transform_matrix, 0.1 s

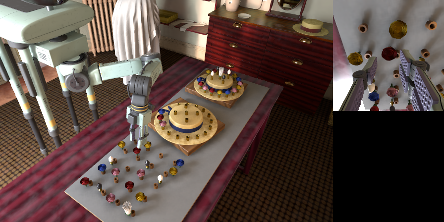R 653 -78 910, -1 -16 -99, 100 -4 0, 38. Base. Camera 1152 -604 1639, -44 64 -63, 82 57 1
matrix: 0.042 0.999 -0.011 0.653 0.985 -0.043 -0.165 -0.078 -0.165 -0.004 -0.986 0.910; gripper: 0.038
base: 0.000 0.000 0.000

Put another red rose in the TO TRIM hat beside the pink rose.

matrix: 0.120 0.993 -0.019 0.653 0.978 -0.121 -0.171 -0.086 -0.172 0.001 -0.985 0.904
